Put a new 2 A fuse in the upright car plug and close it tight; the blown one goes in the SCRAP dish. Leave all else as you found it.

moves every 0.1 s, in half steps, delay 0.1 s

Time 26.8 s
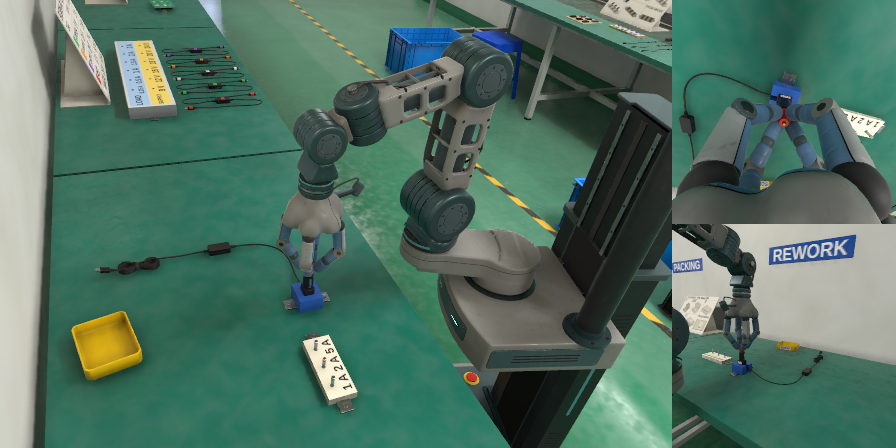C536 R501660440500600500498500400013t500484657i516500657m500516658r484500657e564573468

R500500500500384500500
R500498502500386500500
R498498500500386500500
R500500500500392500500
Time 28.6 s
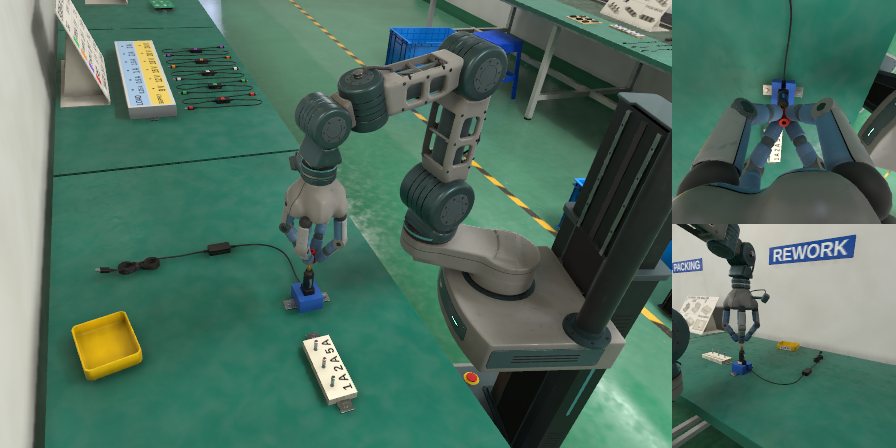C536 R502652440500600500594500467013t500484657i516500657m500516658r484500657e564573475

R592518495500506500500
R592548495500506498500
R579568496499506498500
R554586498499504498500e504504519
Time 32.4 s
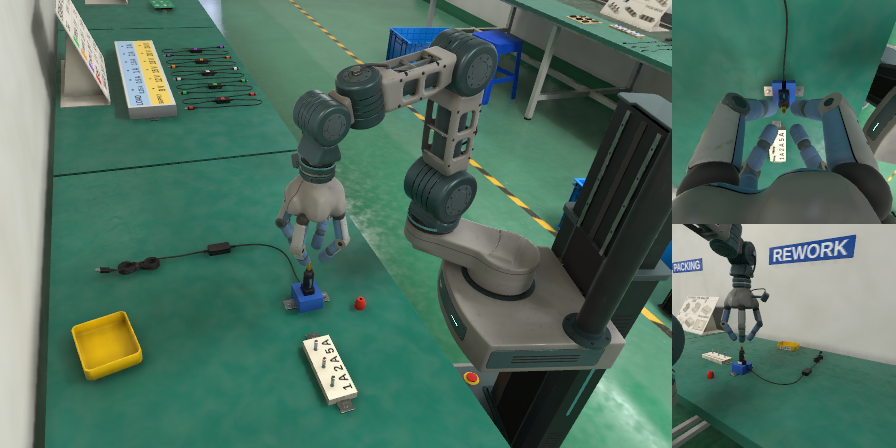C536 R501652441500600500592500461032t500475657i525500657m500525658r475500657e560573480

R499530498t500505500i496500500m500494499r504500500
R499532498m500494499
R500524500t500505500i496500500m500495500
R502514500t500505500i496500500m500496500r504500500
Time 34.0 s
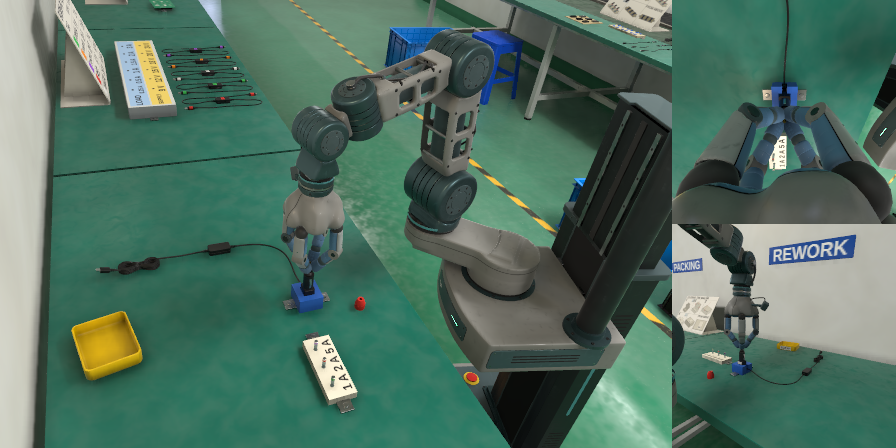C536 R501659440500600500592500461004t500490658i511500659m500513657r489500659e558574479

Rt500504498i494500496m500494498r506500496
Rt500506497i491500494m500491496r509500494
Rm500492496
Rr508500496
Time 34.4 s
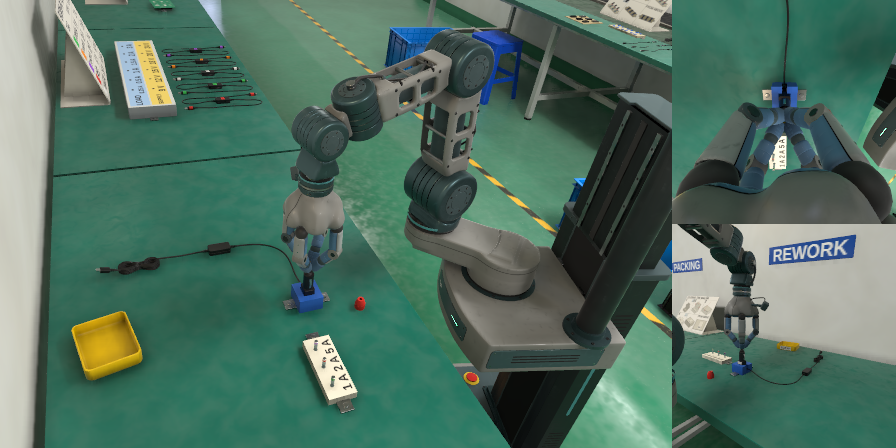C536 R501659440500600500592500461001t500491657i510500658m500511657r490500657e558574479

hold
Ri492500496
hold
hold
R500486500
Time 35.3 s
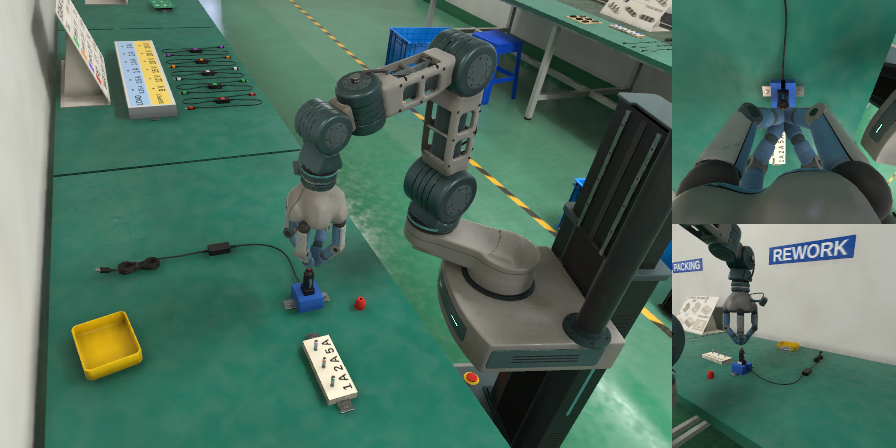C536 R504654438500600500592500461001t500491657i510500658m500511657r490500658e561573480

R570518439
R567542444
R557560452
R539576466
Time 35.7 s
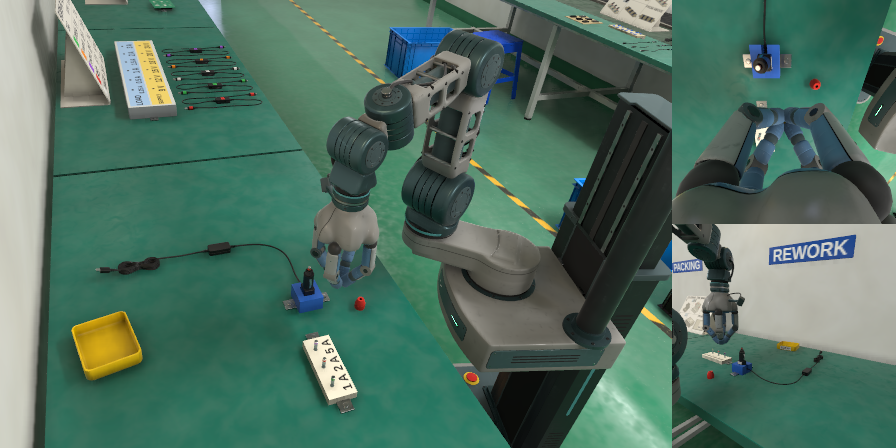C536 R517660426499600500592501461001t500491657i510500658m500511657r490500658e562573477

R523586481
R510578494
R502562500
R500540502
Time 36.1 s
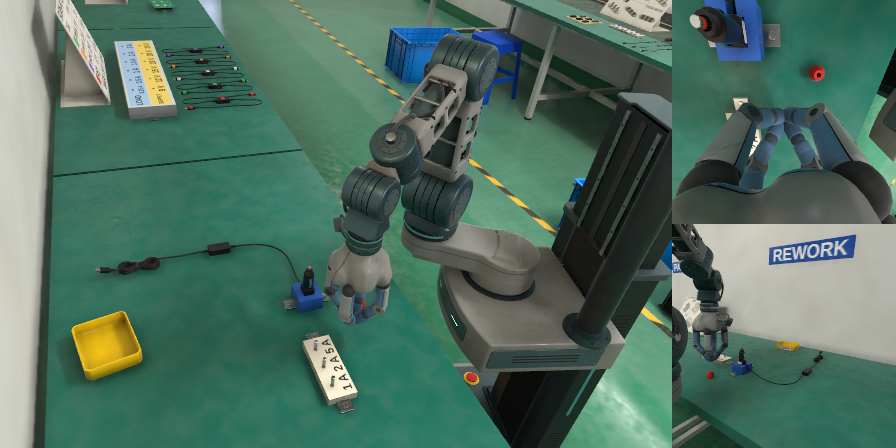C536 R522676422500600500592500461001t500491657i510500658m500511657r490500658e558574471

R498524500t500504498i495500497m500495497r506500497
R500510500t500501499i498500499m500498499r502500499
Rt500499500i501500500m500501500r499500500
Rt500497500i503500500m500503500r497500500
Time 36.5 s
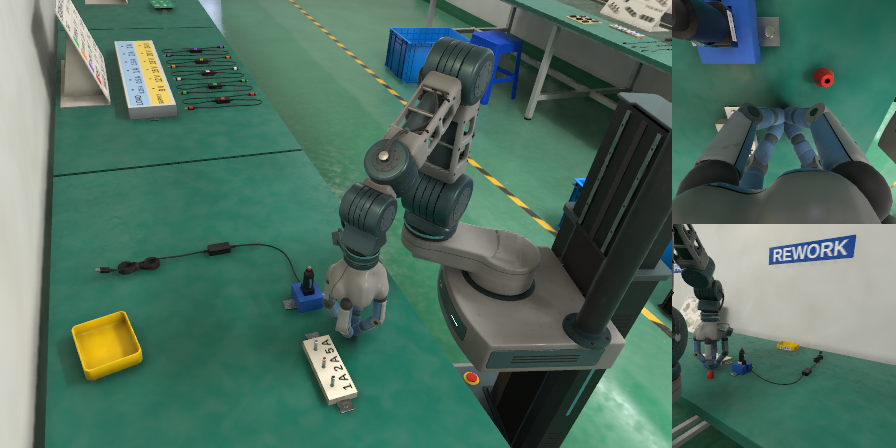C536 R522681422500600500592500461001t500491657i510500658m500511657r490500658e557574469

Rt500495500i505500500m500505500r495500500
Rt500488500i513500499m500512500r488500499
Rt500490501i510500500m500508501r491500500
Ri506500500
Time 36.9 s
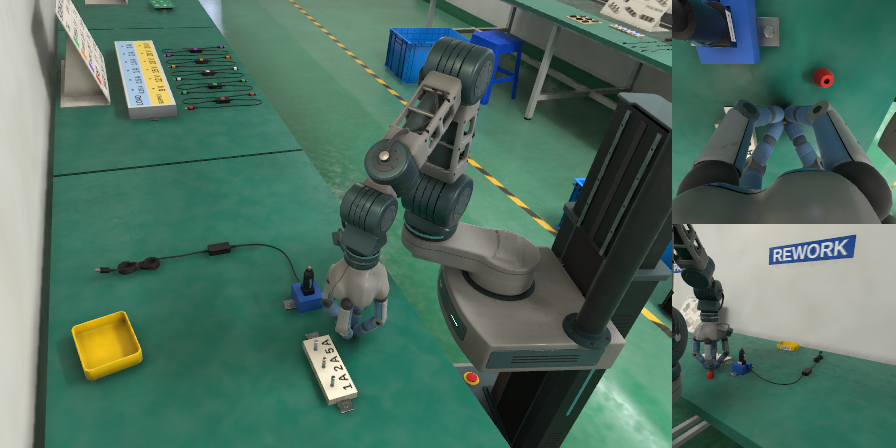C536 R522681422500600500592500461012t500485657i515500658m500516657r484500658e557574469

Rm500501500
hold
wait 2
R500482500
R498460500
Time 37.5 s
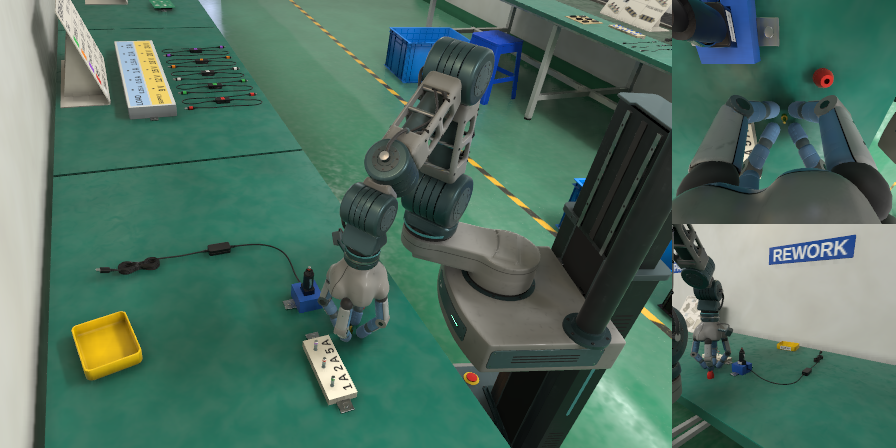C536 R522680422500600500592500461024t500478658i521500658m500521657r478500658e557574469

R498430501
R495410505
R484404515
R469410528
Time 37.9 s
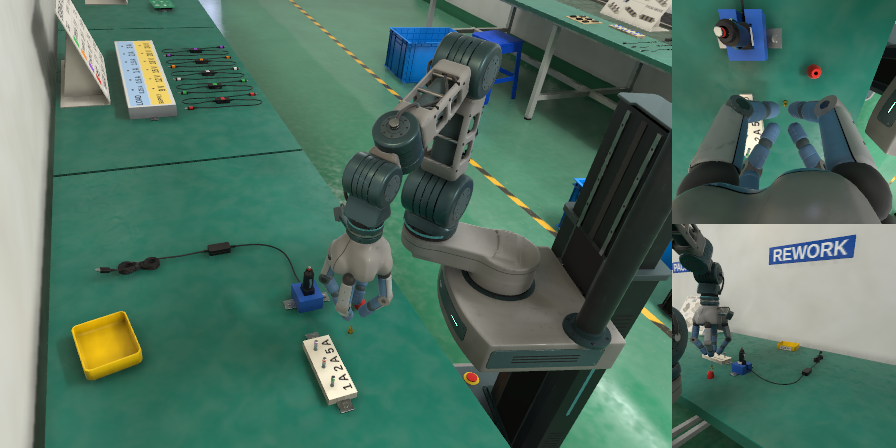C536 R521665423499600499592500461024t500478658i521500658m500521657r478500658e561573475

R448436547
R432466560
R427488563
R435498557
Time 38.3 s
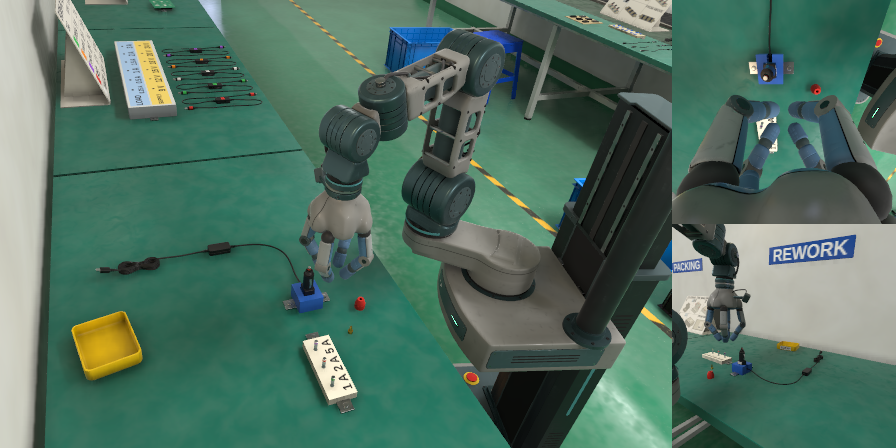C536 R510653433500600499592500461024t500478658i521500658m500521657r478500658e563573479

R453508540
R472516524
R487512511
R497504503
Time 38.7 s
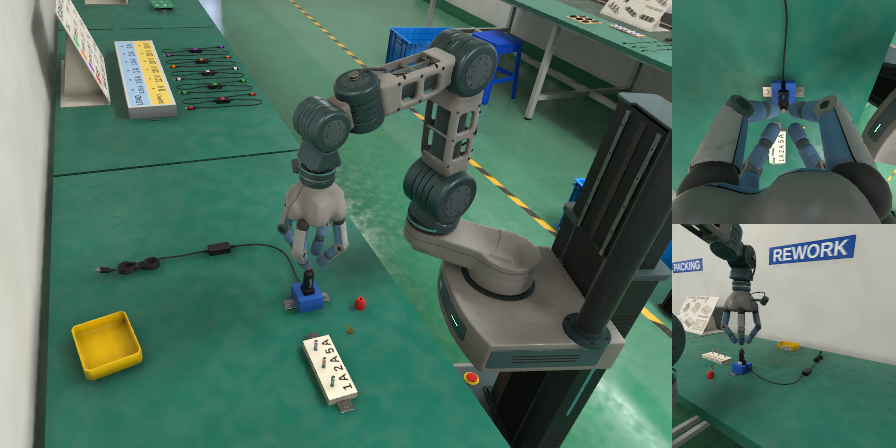C536 R501655441500600500592500461024t500478658i521500658m500521657r478500658e559574479

hold
hold
hold
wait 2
R500514498
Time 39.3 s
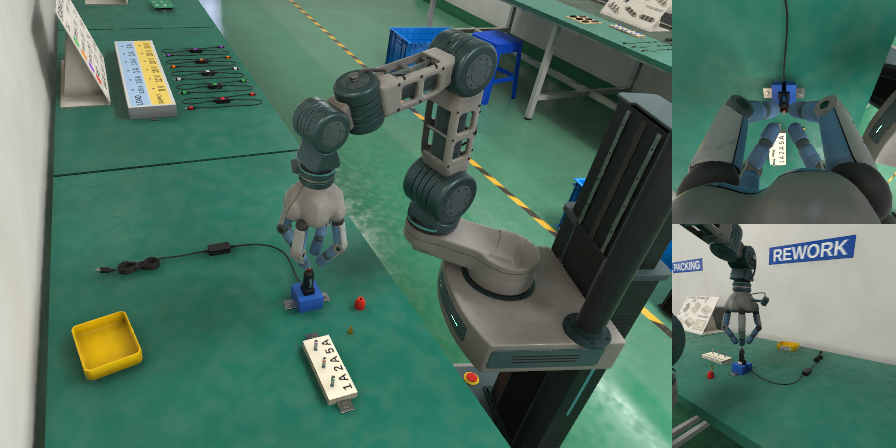C536 R501655441500600500592500461024t500478658i521500658m500521657r478500658e560573479

R501528496t500505500i494500500m500496500r505500500
R501530496
R500522498t500506500i494500500m500495501r506500500
R500514502t500506500i494500500m500495501r506500500
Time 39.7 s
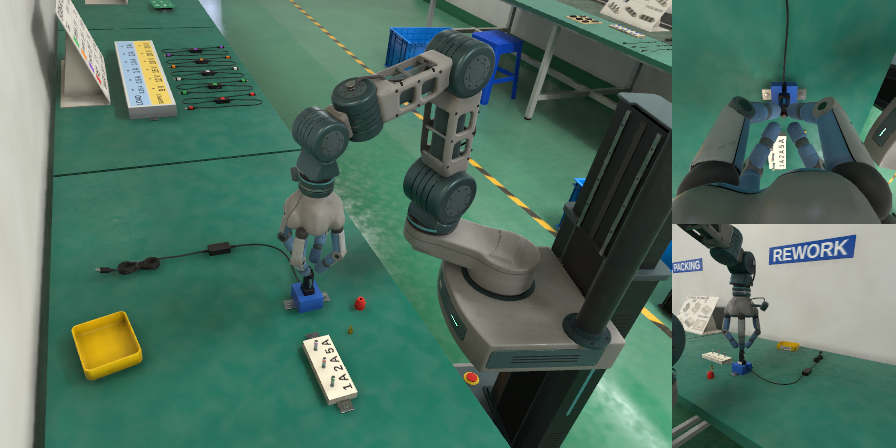C536 R501660440500600500592500461017t500483658i517500658m500518657r482500658e558574478

Rt500506500i494500500m500495500r506500500
R500500500t500506500i494500500m500494500r506500500
Rt500506499i499500499m500494499r506500499
Rt500502499m500494499r506500499
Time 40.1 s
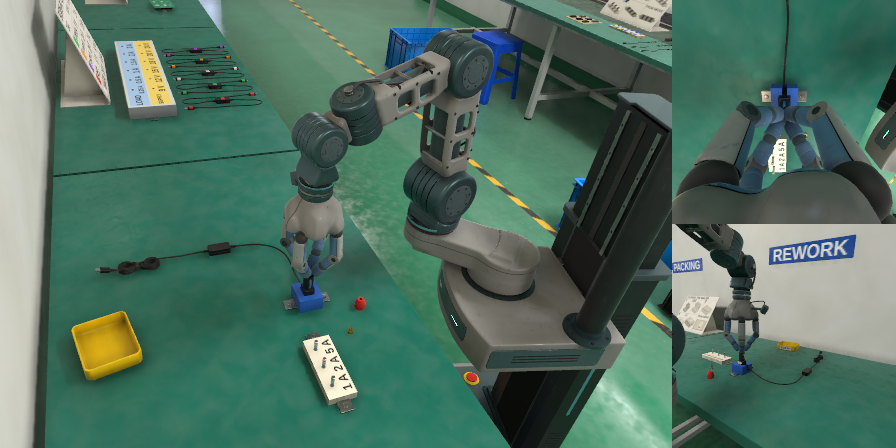C536 R501661440500600500592500461006t500489658i512500659m500513658r488500658e558574478

Rt500503499i495500498m500497498r503500498
Rt500505497i490500496m500492496r507500496
Rt500506497
hold
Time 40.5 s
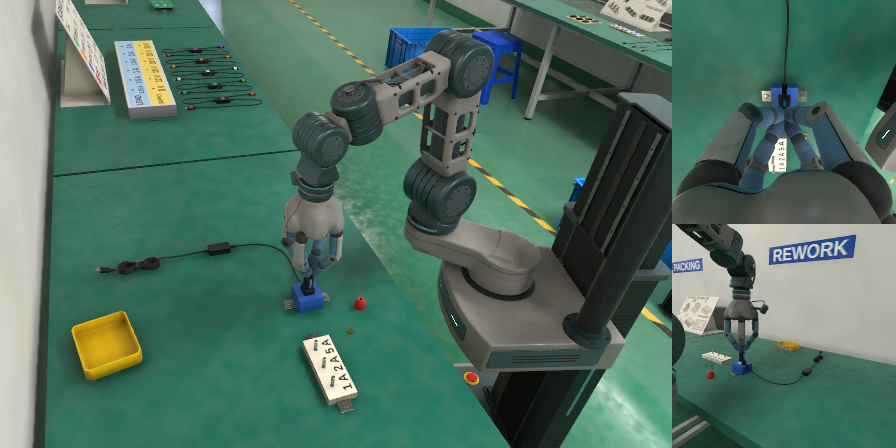C536 R501661440500600500592500461003t500490658i511500658m500512658r489500658e558574478

Rm500493496
hold
hold
hold
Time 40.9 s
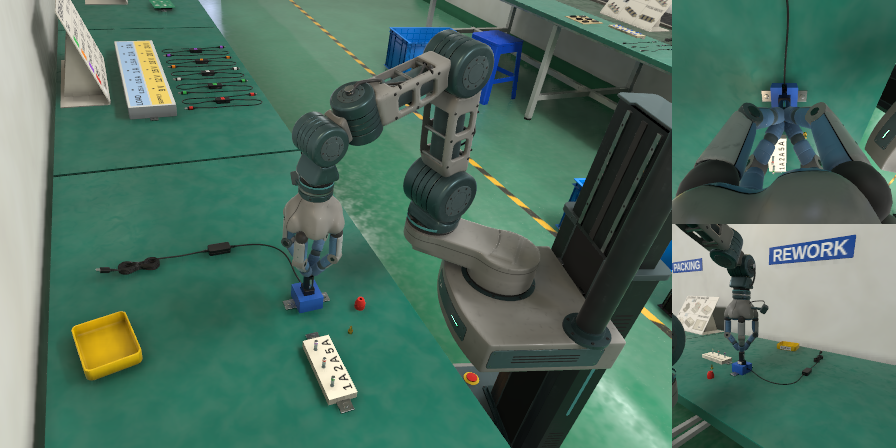C536 R501661440500600500592500461002t500490657i511500658m500511658r490500658e558574478

hold
hold
hold
hold
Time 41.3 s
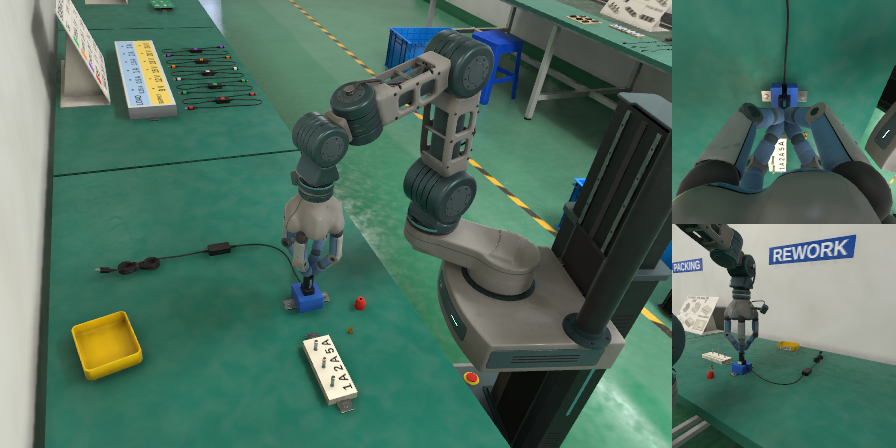C536 R501661440500600500592500461002t500490657i511500658m500511657r490500658e558574478

hold
hold
hold
hold
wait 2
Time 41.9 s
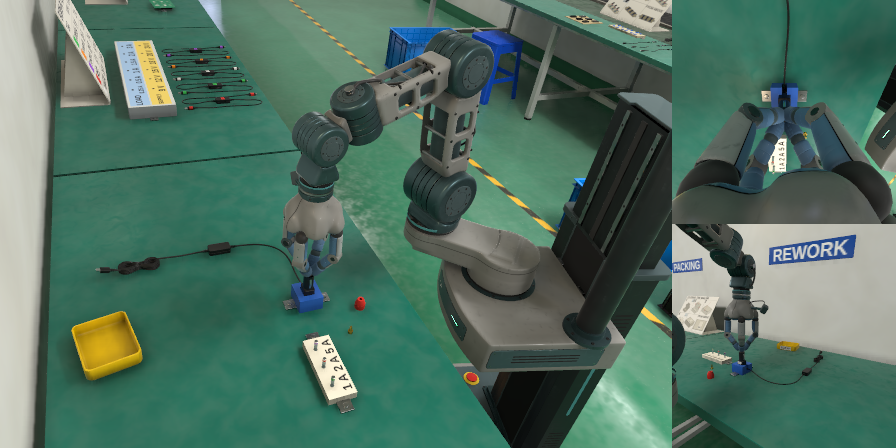C536 R501661440500600500592500461002t500490657i511500658m500511657r490500658e558574478

hold
hold
hold
Rt500504498i491500496m499494497
hold
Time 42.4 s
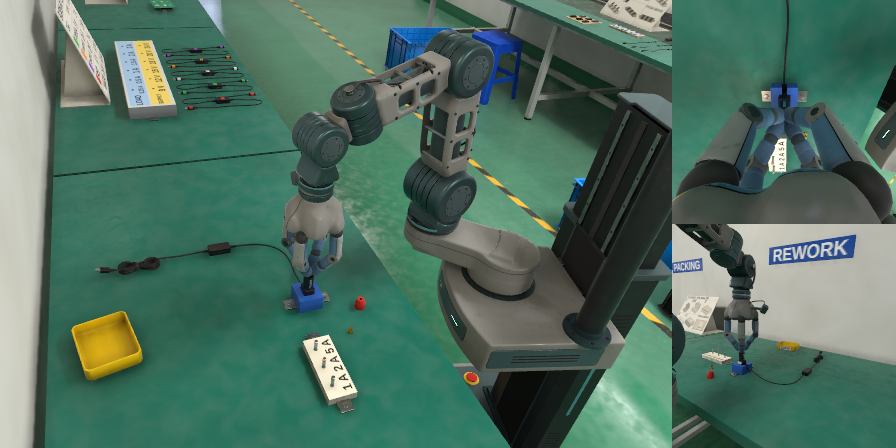C536 R501661440500600500592500461002t500490657i511500658m500511657r490500658e558574478

hold
Rm499494497
Rm499494497
Ri491500495m499493497
Rt500505498i490500495m499493497
Rm498493496r508500496
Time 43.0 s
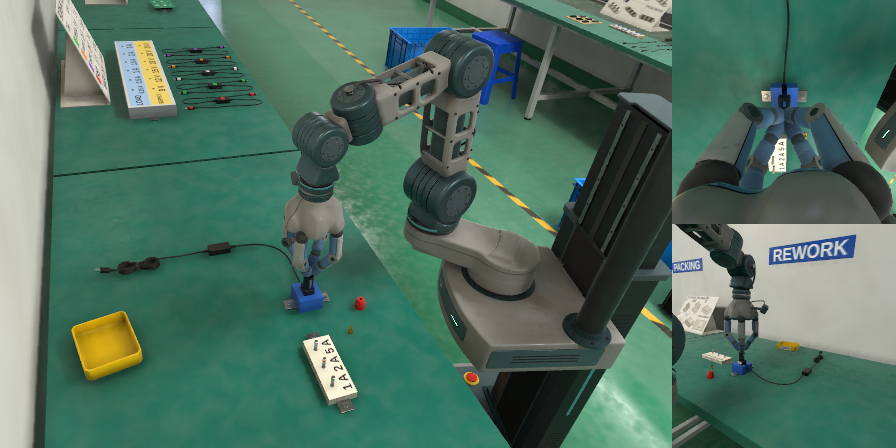C536 R501661440500600500592500461002t500490658i510500658m500511658r490500658e558574478

Rm498492496
Rt500505497i489500494m498491495
Rm498491495r509500495
Rt499506497m498491496
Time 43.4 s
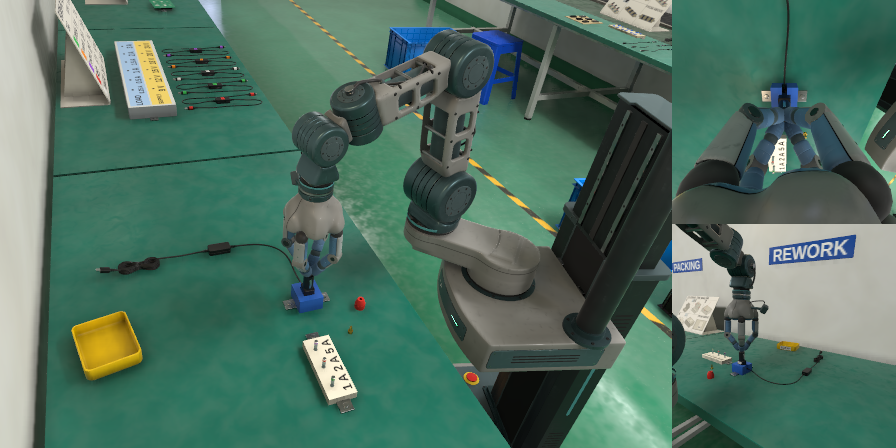C536 R501661440500600500592500461002t500491658i510500658m500511657r490500658e558574478

Rm498491496
Rm498491495
Rm498491495
Rm498491495
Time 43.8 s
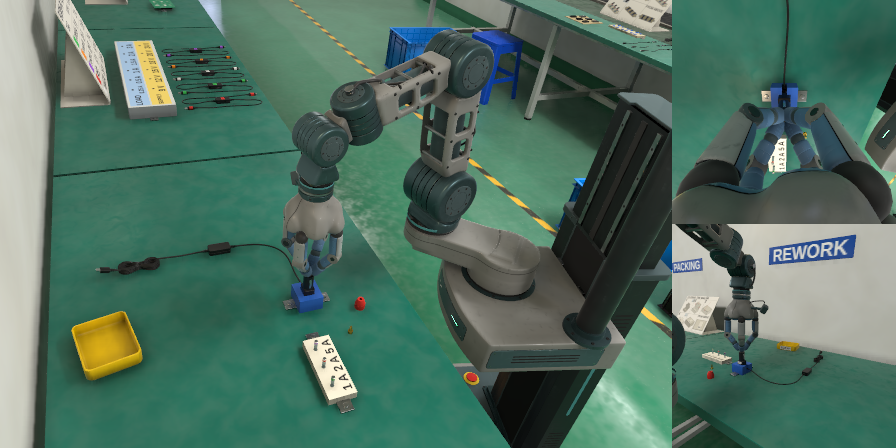C536 R501661440500600500592500461002t500491658i510500658m500511658r490500657e558574478

Rm498491495
Rm498491495
Rm498491495
Ri488500494m498491496
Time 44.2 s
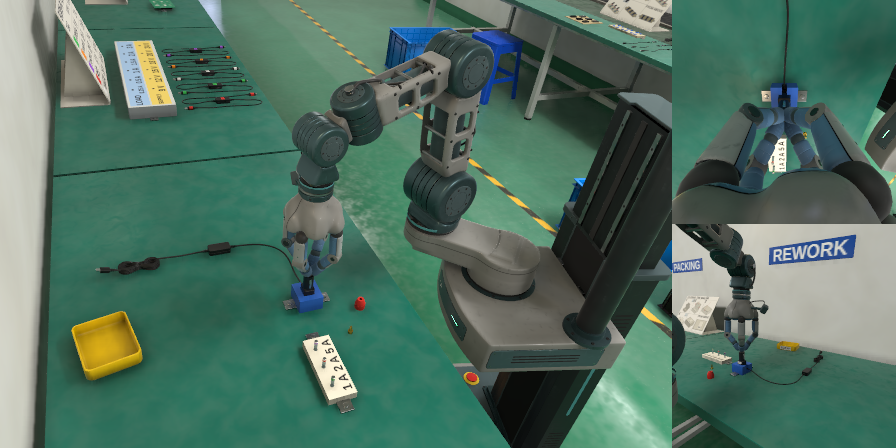C536 R501661440500600500592500461002t500491658i510500658m500511657r490500657e558574478

Rm498491496
Rm498491496
Rm498491495
Rt499505497m498491495
Rt499505497m498491495
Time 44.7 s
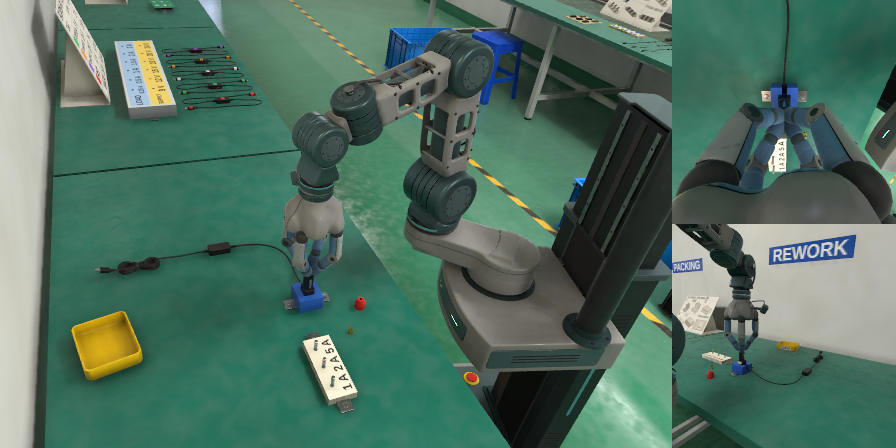C536 R501661440500600500592500461002t500491658i510500658m500511658r490500657e558574478

Rt499505497m498491495
Rm497492496
Rm497492496r508500496
Ri489500494m497492496
Rm497492496
Rt499506498m497492496
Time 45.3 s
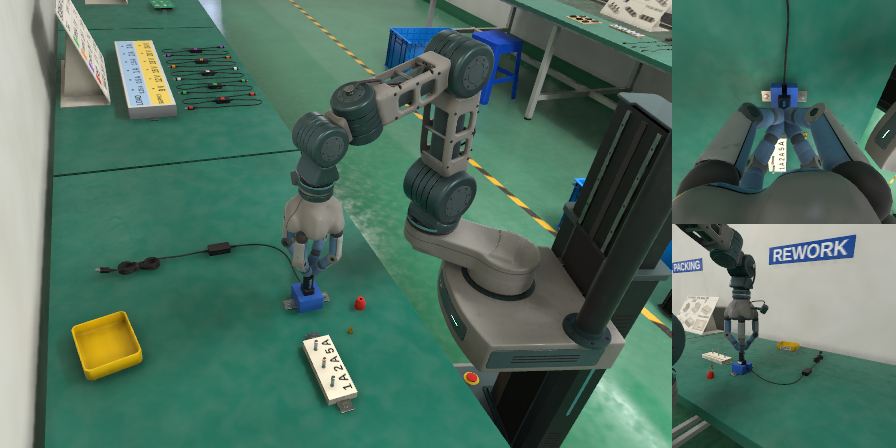C536 R501661440500600500592500461002t500490657i510500658m500511658r490500657e558574478

Rt499506498m497492496r509500496
Rm497492496
Rt499505497m497491495r510500495
Rt499505497m497491495r509500495
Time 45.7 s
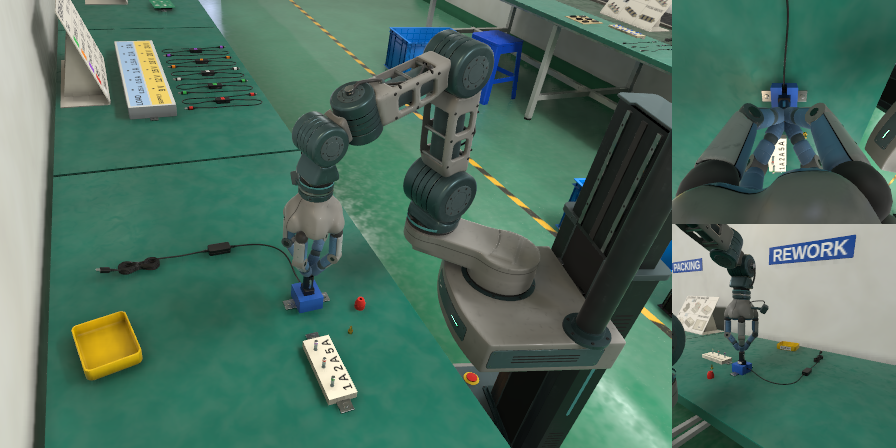C536 R501661440500600500592500461002t500491658i510500658m500511658r490500658e558574478

R500494500t499505497m497491495
R500480500t499505497m497492495
R498462500t499506497m497492495
R498448500t499506497m497492496
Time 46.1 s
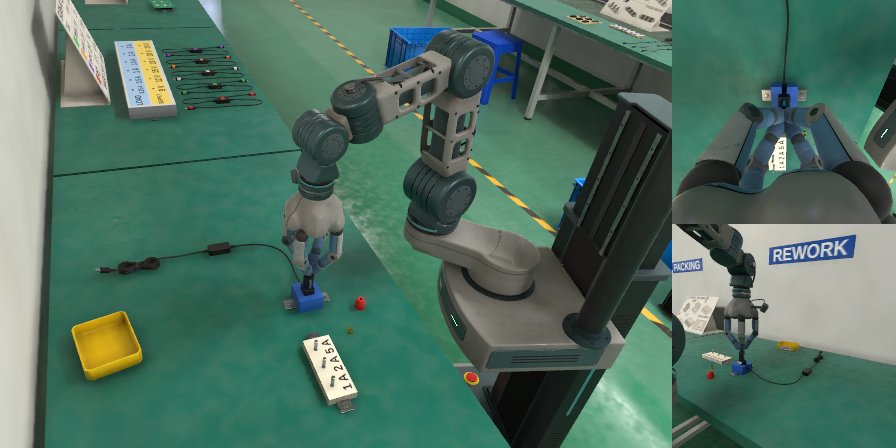C536 R501658440500600500592500461002t500491657i510500658m500511657r490500658e559574479

R476448490t499505497m497491496
R441458474t499505497m497491496
R411480460499500504500m497491496
R400500454498500510500t499505498m497491496
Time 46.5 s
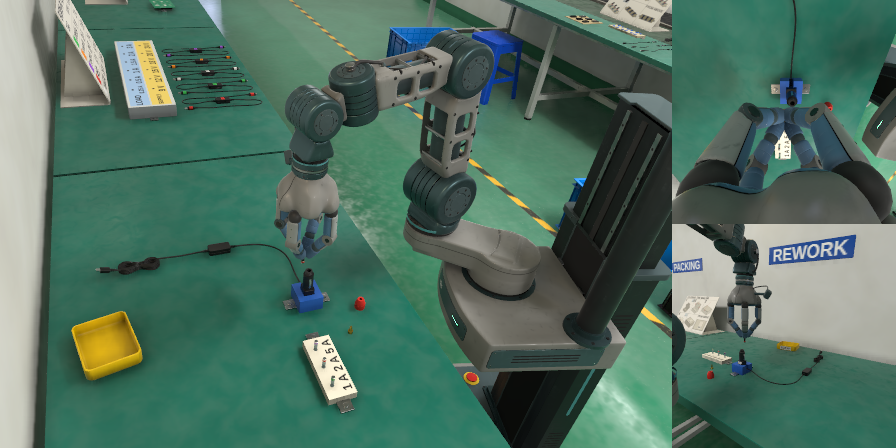C536 R495649438500600500592500461002t500491657i510500658m500511657r490500658e556574476

R398510455494500515500t499505498m497491496
R396514455493500519500t499506498m497492496
R396514455493500519500t499506497m497492495
R398514453495500519500t499506497m497492495
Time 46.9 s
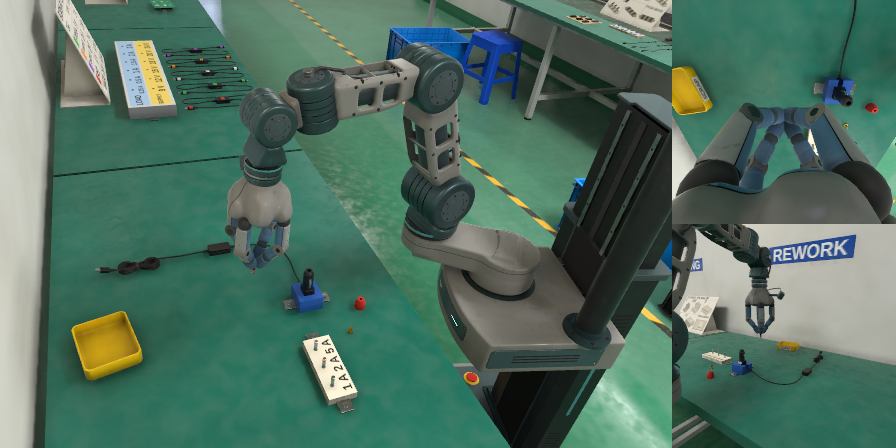C536 R471650427490599496592508461002t500491658i510500658m500511658r490500658e539579463

R396514453495500521500t499505497m497491495
R396514453493500521500t499505497m497491496
R396514455493500521500t499505497m497491496
R396516455493500519500t499505497m497491496
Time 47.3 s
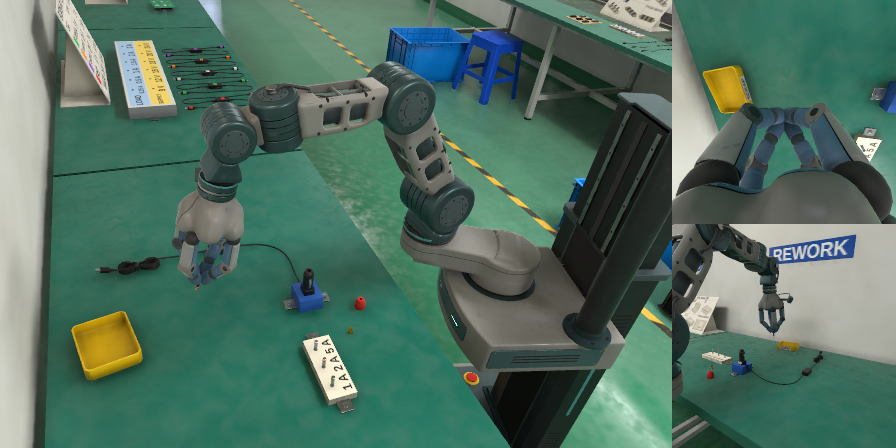C536 R452652419479597493590517460002t500491657i510500658m500511657r490500658e530584456

R396520453493500519500m497491496
R398524455493500521500t499505497m497491495
R407534459493500519500t499505497m497491495
R422548465t499505498m497491495
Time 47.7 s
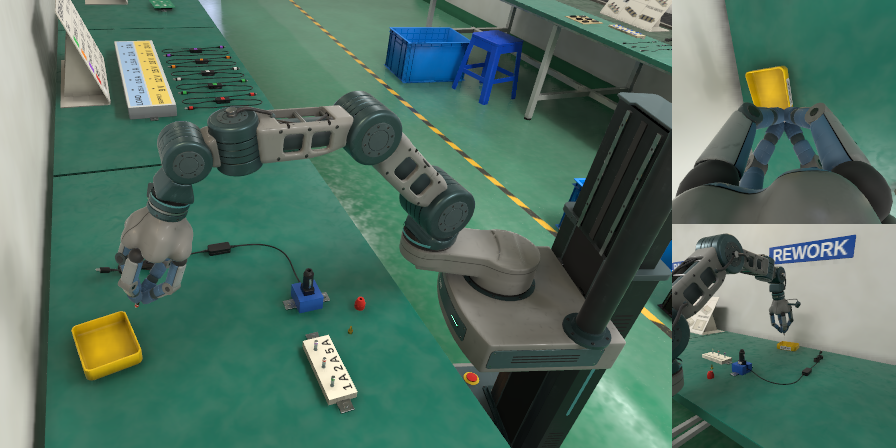C536 R428657408466593488587527459002t500490657i510500658m500511658r490500658e514598445

R444552474498500508500t499506498m497492496
R468548486t499506498m497492496r508500496e478538489
R489530495t499506497m497492496e492518500
Rt499506497m497491495
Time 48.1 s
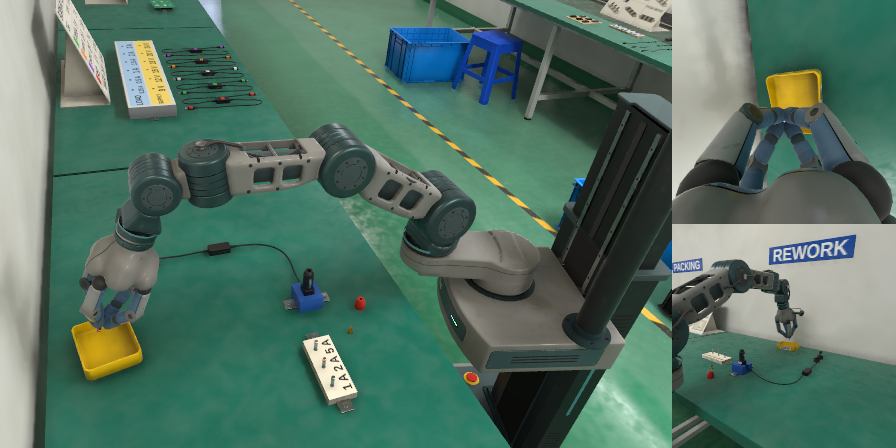C536 R418666404462592487586530459002t500491658i510500658m500511658r490500658e509606441

R500504498t499505497m497491495r509500495
Rt499505497m497491495
Rt499505497m497491495
Rt499506497m497491496r508500496
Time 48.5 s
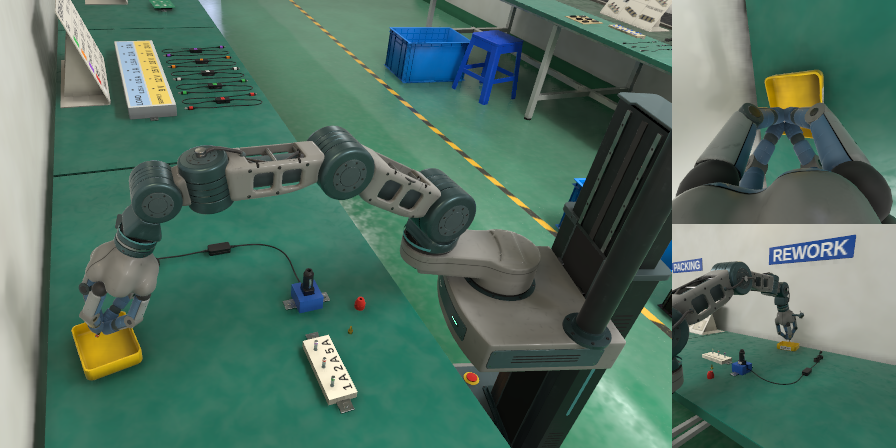C536 R418668404461591487586530459002t500491657i510500658m500511658r490500658e509606441

R500500500t499506497m497492495
R500502500m497492496
R500512500t499505497m497491495r509500495
R500524500t499505497m497491495
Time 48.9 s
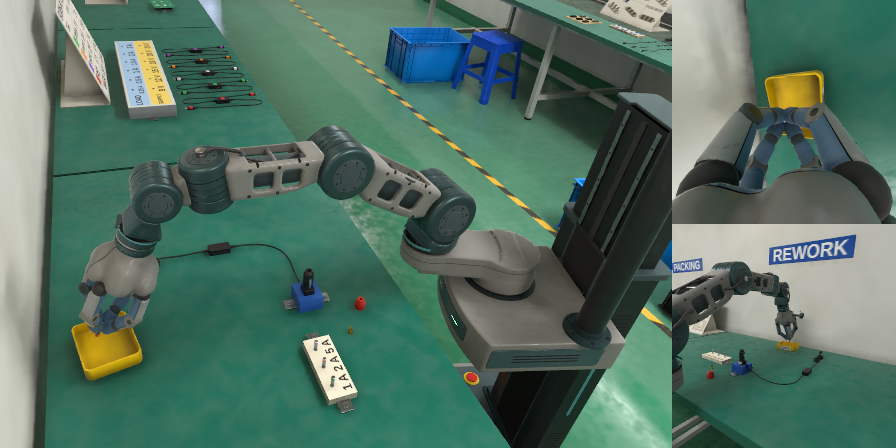C536 R418668404461591487586530459002t500491657i510500658m500511657r490500658e509607441

R500530502m497491496
R500530500t499505498m497491496r508500496
R500524500t499506498m497491496
R500516500t499504498i492500496m498493497r506500497
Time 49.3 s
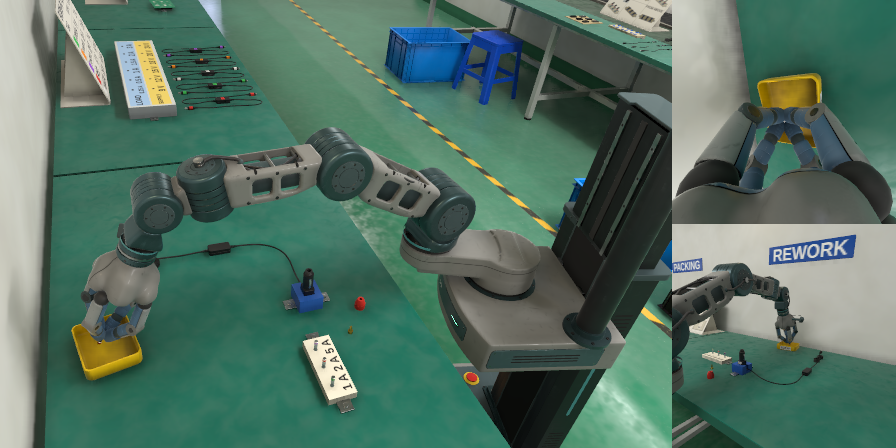C536 R418674404461591487586530459002t500490657i510500658m500511658r490500657e508608442

Rt500501499i497500499m499498499r502500499
R500502500t500499500i501500500m500501500r499500500
Rt500497500i503500500m500503500r497500500
Rt500495499i505500499m500505499r495500499
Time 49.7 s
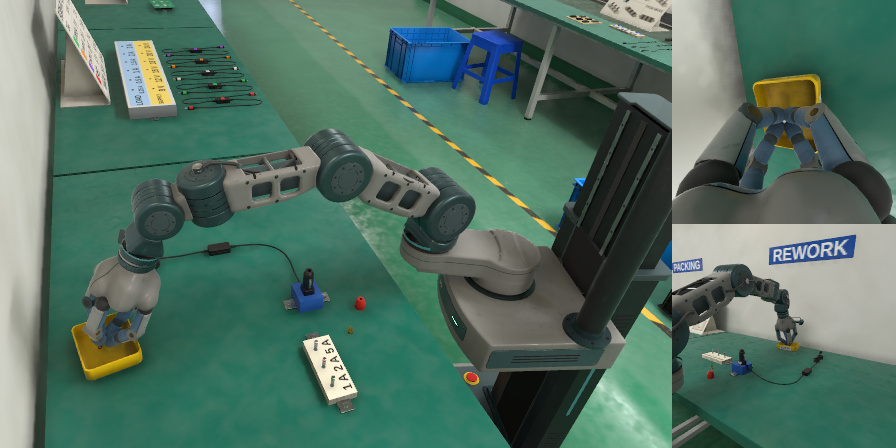C536 R418676404461591487586530459004t500489658i511500658m500512658r488500658e508608442

Rt500492499i509500499m500508499r492500499
Rt500494500i506500500m500505500r495500500
hold
hold
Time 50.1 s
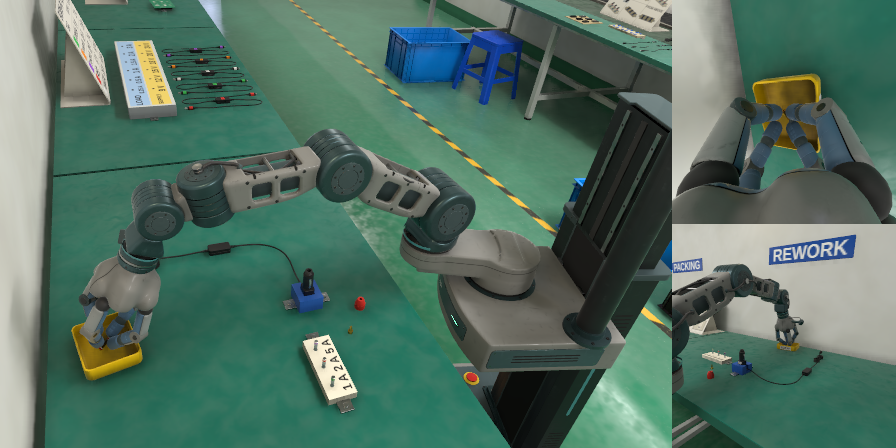C536 R418676404461591487586530459017t500482657i518500658m500519657r482500657e508608442

hold
R500480500
R502456500t500497500i503500500m500502500r497500500
R515428499500500498500
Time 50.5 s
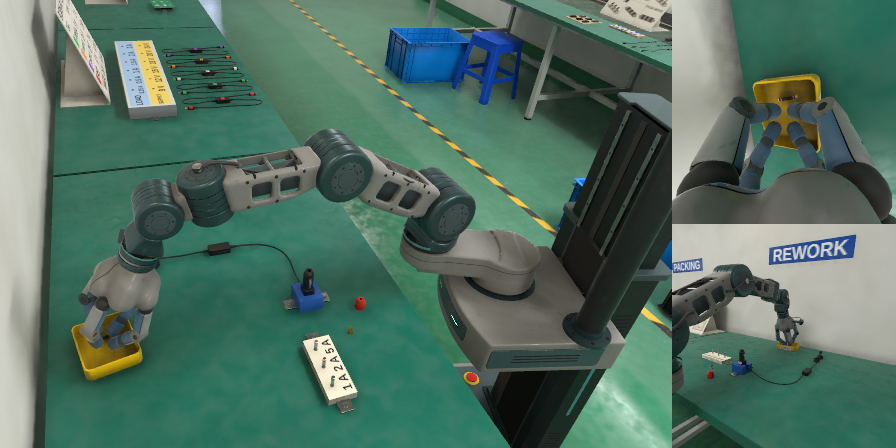C536 R418674404461591487586530459019t500482657i519500658m500519658r482500658e508608442

R533414498501500494500
R563422494504500491500
R590446495506500485500
R606472494506500483500
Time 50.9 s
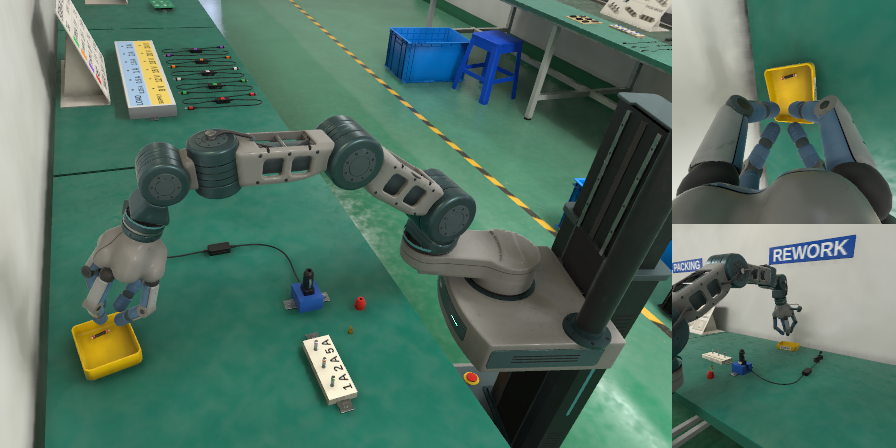C536 R427657403465593488587527459023t500479657i522500658m500521658r479500658e516597442

R612490494507500481500
R617498493507500481500e552462516
R617500493507500481500
R614500494507500481500
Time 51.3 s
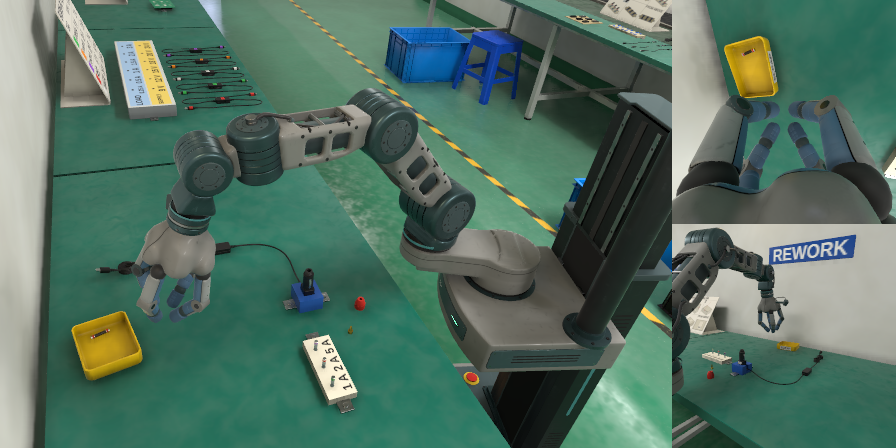C536 R451655401477597492590518460023t500479657i522500658m500521658r479500658e528587446

R615500492507500479500
R615502492507500479500
R614502494507500479500
R614502494507500481500
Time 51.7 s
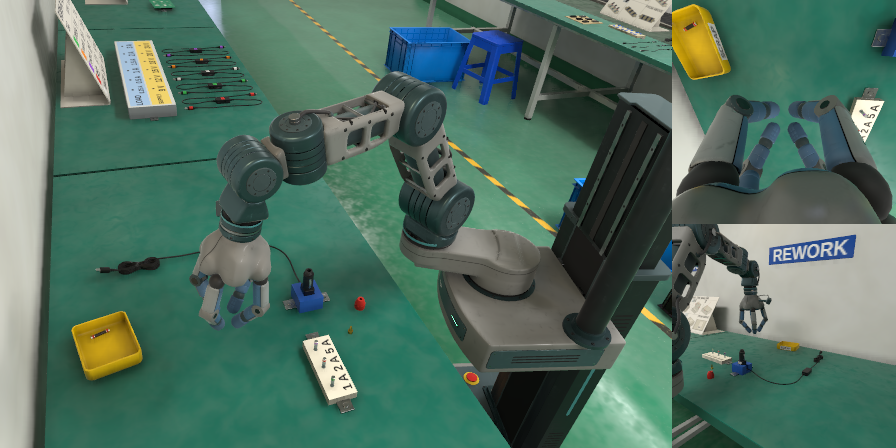C536 R475655400489599496592508461023t500479657i522500658m500521658r479500658e538581449

R615506492507500481500
R614516494
R608528495502500492500
R585544498
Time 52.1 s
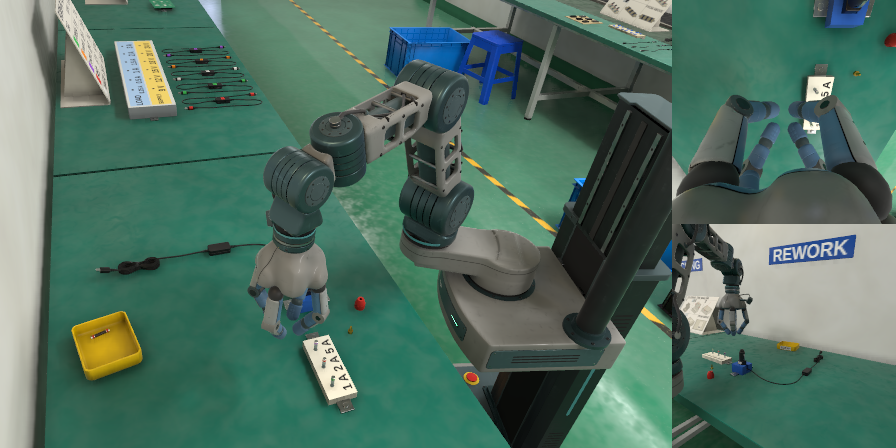C536 R496656399498600499592502461023t500479657i522500658m500521658r479500658e545578452

R556556497
R527552498
R511538498
R502520500
